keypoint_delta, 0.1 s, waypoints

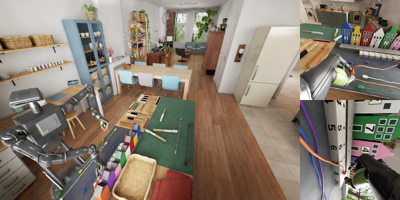R -417 1027 562, -4 61 -79, 100 0 -6, 13, tips 15 28 124, 15 68 126, 6 43 75, -10 40 66, -21 39 60. L -508 955 1017, 7 78 -62, -99 -2 -12, 1, tips 15 -36 124, 15 -60 126, 7 -45 64, -10 -43 58, -22 -42 52. Base. Camera 1077, -1 51 86, 100 2 0

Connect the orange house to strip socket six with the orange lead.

R500511500495502502504502500t500499500i500500500m500501499r500500499l500500500 L499500500506500500497499499t501493498i501507498m500500499r500500499l500500500 B500500500
